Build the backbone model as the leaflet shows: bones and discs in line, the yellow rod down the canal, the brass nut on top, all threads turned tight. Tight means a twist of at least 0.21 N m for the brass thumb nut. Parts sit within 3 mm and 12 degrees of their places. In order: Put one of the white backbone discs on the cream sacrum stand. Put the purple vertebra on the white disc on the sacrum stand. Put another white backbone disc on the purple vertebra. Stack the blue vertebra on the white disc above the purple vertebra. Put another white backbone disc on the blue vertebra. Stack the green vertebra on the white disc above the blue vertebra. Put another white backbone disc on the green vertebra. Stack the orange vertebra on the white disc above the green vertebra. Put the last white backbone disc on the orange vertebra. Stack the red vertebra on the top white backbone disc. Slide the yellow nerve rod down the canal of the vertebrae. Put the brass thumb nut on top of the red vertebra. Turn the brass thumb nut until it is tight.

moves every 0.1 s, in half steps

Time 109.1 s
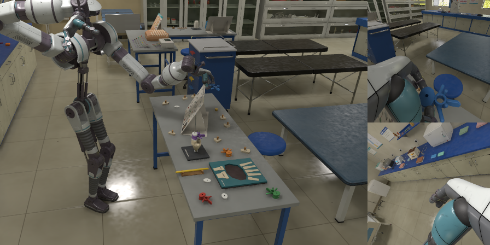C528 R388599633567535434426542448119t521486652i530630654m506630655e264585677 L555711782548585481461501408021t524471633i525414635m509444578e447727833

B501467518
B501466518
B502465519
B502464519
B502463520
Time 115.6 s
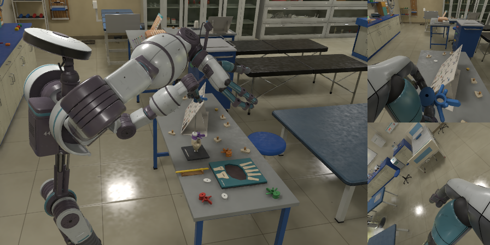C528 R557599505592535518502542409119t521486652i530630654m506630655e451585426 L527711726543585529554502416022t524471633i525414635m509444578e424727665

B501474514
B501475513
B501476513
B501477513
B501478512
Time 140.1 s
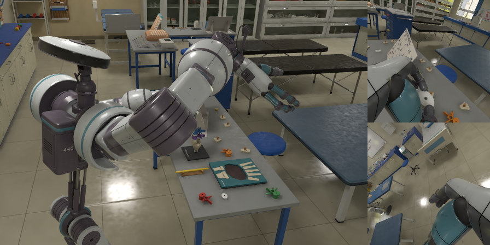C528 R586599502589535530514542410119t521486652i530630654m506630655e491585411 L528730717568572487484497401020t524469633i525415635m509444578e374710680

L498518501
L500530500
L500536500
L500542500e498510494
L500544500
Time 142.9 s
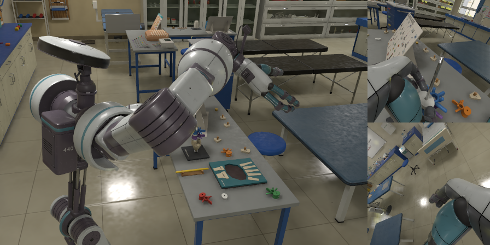C528 R586599502589535530514542410119t521486652i530630654m506630655e491585411 L528758717568572487485496401025t524473634i525412635m509444579e374720674

Lt500505501i499494501m500500507
Lm500500507
L497496500i500500501m500500507
L493492501m500501506
L489488502t499499500m500501505
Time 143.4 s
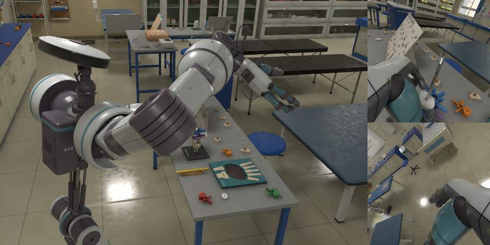C528 R586599502589535530514542410119t521486652i530630654m506630655e491585411 L527757717568572487485497401032t525478635i524406637m509445590e373720674

L484484503m500501503
L486484502
hold
hold
hold
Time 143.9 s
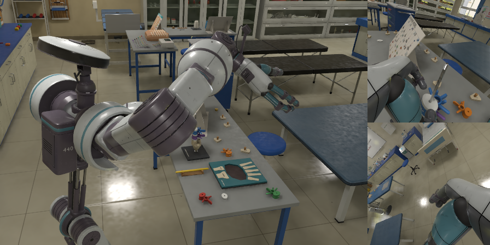C528 R585599502589535530514542410119t521486652i530630654m506630655e491585411 L525755717568572487485496401031t524477635i524406637m509446593e370718675

hold
hold
Ri499500500m500492500
Ri496500500m500468494
Ri493500499m501438471
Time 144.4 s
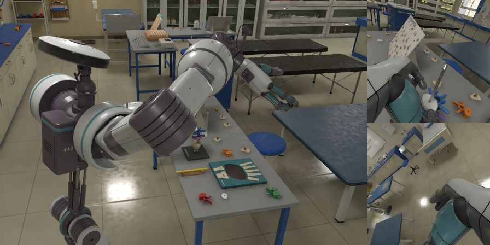C528 R586599502589535530514542410112t521486652i527629654m506608652e491585411 L525755717568572487485496401031t524477635i524406637m509446593e371718675

Ri493500499m502437445
hold
hold
Rm501497491
Rm501499493
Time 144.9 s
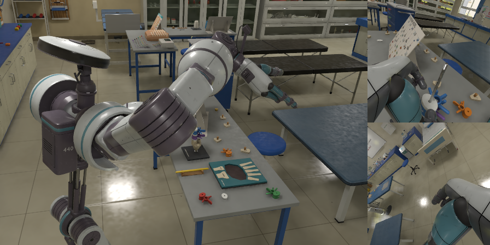C528 R586599502589535530514542410086t521486652i522629653m508555597e491585411 L525755717568572487485496401031t524477635i524406637m509446593e371718675

hold
hold
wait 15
R502494509507498502500t500503501i500490502 L497498503
R506488519514498504500t500506501i500487502 L494498502
R509488535521496506500t500509501i500486501 L491498502
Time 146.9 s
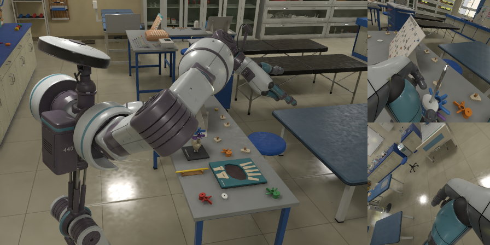C528 R586598504588535532514547413078t522489653i522621654m509555593e492586411 L524754718568572487485497401031t524477635i524406637m509446593e370718675

R514492549528496508500t500510500i500489500 L493498501
R518506564533496511500t500510500i500489500 L491498502
R523518572537498513500t500510500i500489497 L491498502
R525528574539498514500t500511500i501489491 L489498502
R524530570537498515500t500510499i502490486 L487496503
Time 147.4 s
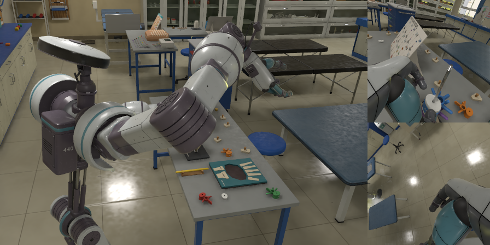C528 R591600520584532543510570429052t522505653i522601651m509555593e503587417 L522754718568572487485497401031t524477635i524406637m509446593e368718675

R521530564539496517500t500510495i501496492 L486494502
R522528558538496520500t501511488i501497492 L486496502
R523528551537496521500t502511486i500500499 L486496502
R525526547537496521500t501510498i501493496m500500498 L486496502
R525526541537494521500t499497503i500499498m500499500 L486494502
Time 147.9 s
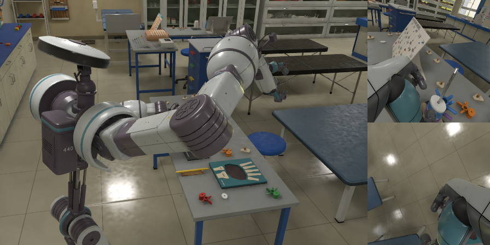C528 R596607535579530554498589455031t524522641i524594640m509555593e513593420 L519753718568572487485497401031t524477635i524406637m509446593e364717676

R526524536535492522500t500500496 L484494503
R526522527535492522500t500503496i500498501m500500499 L484492503
R528520523535492522500t501514494i501490498m500500496 L483492502e481488509
R530522519535490522500t500499496i500501499m500501500 L481492503
R530522516535490522500t500500499i500500499m500500501 L480492504
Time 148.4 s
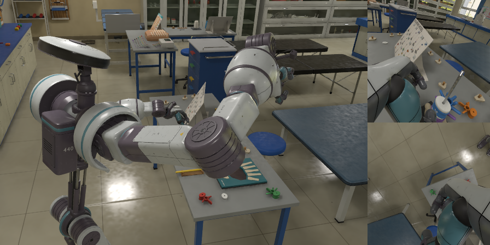C528 R603613542570526567481597483021t524529638i525587637m509554590e522608420 L514751719568572487485497401031t524477635i524406637m509446593e360715677

R533520514535490522500t500494497i499506500m500500503 L480490504
R533520511535490522500t500497498i499504500 L480488504
R535524507536490519500 L477492504502498499500
R535526504536490519500 L479490503
R537528503536492519500 L479490503503496497500
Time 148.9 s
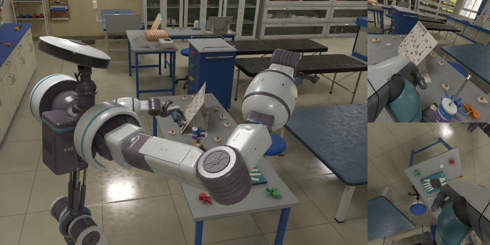C528 R610618546560515579463593510031t523523635i524594637m509554593e529627419 L509749720568572489486497401031t524477635i524406637m509446593e355713677

R537526500537492518500 L478488506504496499500
R537528500537492518500 L477492504504494499500
R538532498537492518500 L477488504503494497500
R540534497537492518500 L477488501503496497500
R541536496539492517500 L477488504503496497500
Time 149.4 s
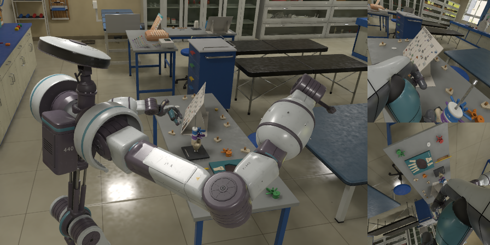C528 R618624546554500584449580532031t524523635i524594637m509554593e533647419 L504746721570571493490500400031t524477635i524406637m509446593e349713676

R540536494539494517500e507566508 L479486503505494496500
R540538494539496517500e505564509 L479488503505494496500
R540542494537496518500e505576514 L479488503506494498500
R540544494539496517500e508592525 L480486504504494499500
R541546496539498517500e506604532 L481486503504494499500
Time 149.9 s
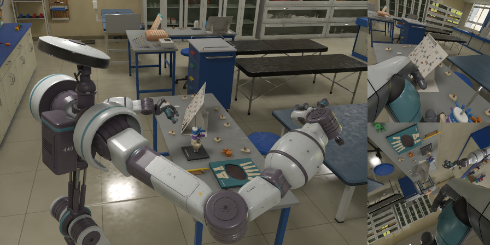C528 R628632544551481584436557552031t524523635i524594637m509554593e534665422 L499742722572569500495505400031t524477635i524406637m509446593e344713675

R544554496537498518500 L480492501503494497500
R541552496537500518500 L480488501505492496500
R539550496537500518500 L480482504506492498500
R537556497537502518500 L479486503504494499500e484494500
R537556500538504520500 L480486501504494499500e484492500
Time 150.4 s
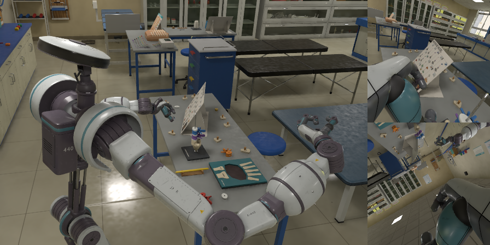C528 R639645543555462574428524565031t524523635i524594637m509554593e535691434 L493739723573568507502509400031t524477635i524406637m509446593e340713674

R537558500537504521500 L481486503504492499500
R537558500537504521500 L481484503506492498500
R537564500535506522500 L481484503504492499500
R534564502535508522500 L480486501504492499500
R534562502535508522500 L481482503
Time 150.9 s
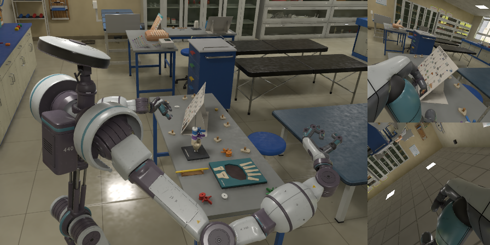C528 R649660542566453558430489571031t524523635i524594637m509554593e532713449 L488734724573566515509513401031t524477635i524406637m509446593e337712673

R532564504534506524500 L480486501503494500500
R531568505532508525500 L481484503503492500500
R528568508532508528500 L483484499503492500500
R526570509532508528500 L483482502501492502500
R525568510531508529500 L483482502501492502500
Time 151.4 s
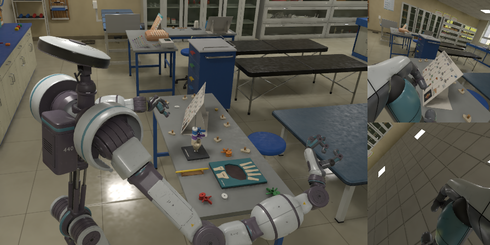C528 R656675543578455543439458567031t524523635i524594637m509554593e526730465 L484731725572566520514515402031t524477635i524406637m509446593e334711673

R523570512528510529500 L483482502501494502500
R522570513526510530500 L482484500500494503500e492486507
R519570515528508532500 L483482502500494503500
R517570517526508533500 L483482502498494501500
R516570515526508533500 L484482500497494503500
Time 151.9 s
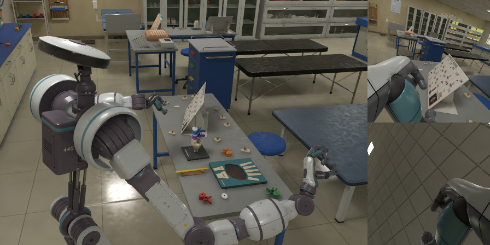C528 R663695546592470527460427556031t524523635i524594637m509554593e518742480 L479726725570567525520515403031t524477635i524406637m509446593e333709674

R514568517525508534500 L483480502497492503500
R511570519523506536500 L484480500498494504500
R508570522520506535500 L484482500497494503500
R507568523520504535500 L484480500497494503500
R507568523522504537500 L484482500497494503500
